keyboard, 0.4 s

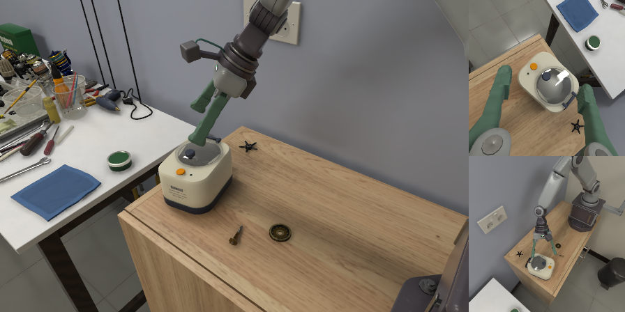R -75 325 536, -57 82 -4, -7 0 100, 100. Camera 511, -2 61 80, 100 3 0

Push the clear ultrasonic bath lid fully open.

> a1 f4 w2 j1
